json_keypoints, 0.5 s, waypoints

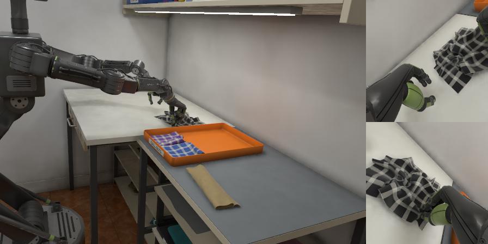R 717 -103 824, 2 -2 -100, 99 15 2, 0, tips 15 38 126, 25 47 125, 3 47 126, -10 43 56, -22 42 51. L 681 119 871, 2 1 -100, -100 0 -2, 30, tips 15 -24 125, 23 -69 126, 6 -70 126, -10 -40 66, -22 -39 60. Base. Camera 68 -1512 1318, 42 86 -30, 91 -42 7
{"right": {"points": [715.0, -101.4, 944.4, 707.6, -104.8, 824.3, 727.4, -101.8, 824.6], "thumb": [14.5, 38.2, 125.6], "index": [24.6, 47.3, 124.7], "middle": [3.2, 47.1, 125.6], "ring": [-9.7, 42.7, 55.6], "little": [-21.9, 41.6, 50.6]}, "left": {"points": [679.5, 118.3, 991.4, 656.4, 119.0, 871.0, 706.4, 119.0, 871.8], "thumb": [15.3, -24.4, 124.6], "index": [23.5, -69.2, 125.5], "middle": [6.4, -69.6, 125.7], "ring": [-10.0, -40.2, 66.1], "little": [-21.6, -39.4, 59.6]}, "base": [0.0, 0.0, 0.000]}

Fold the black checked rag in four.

{"right": {"points": [711.5, -129.7, 963.6, 704.3, -133.8, 843.5, 723.8, -129.2, 843.8], "thumb": [17.0, 63.5, 116.0], "index": [21.0, 38.9, 121.2], "middle": [5.2, 36.8, 119.7], "ring": [-9.8, 42.9, 55.3], "little": [-21.6, 41.6, 50.7]}, "left": {"points": [693.1, 83.5, 977.4, 668.5, 84.4, 857.2, 719.1, 84.4, 857.6], "thumb": [15.4, -24.1, 124.6], "index": [23.5, -69.6, 125.6], "middle": [6.3, -69.8, 125.8], "ring": [-10.0, -40.2, 66.2], "little": [-21.3, -39.4, 59.6]}, "base": [-0.1, -0.1, 0.000]}
